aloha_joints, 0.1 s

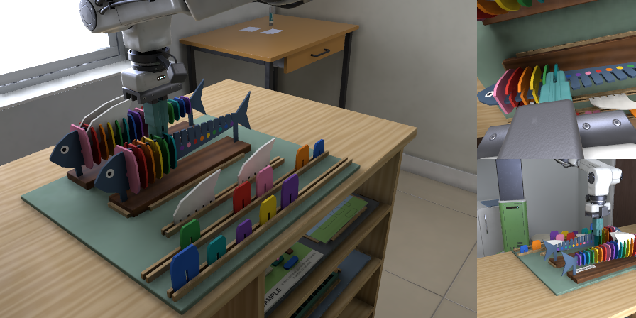R joints -76 66 91 55 -71 -76 -3, 759 392 915, 0 0 -100, 37 -93 0, 3. Torso joints 582. Camera 25 604 1259, 78 -40 -48, -47 -88 -2
[-1.322, 1.155, 1.587, 0.952, -1.237, -1.319, -0.055, 0.03, 0.582]

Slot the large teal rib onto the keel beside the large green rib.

[-1.323, 1.150, 1.587, 0.952, -1.232, -1.315, -0.056, 0.00, 0.582]
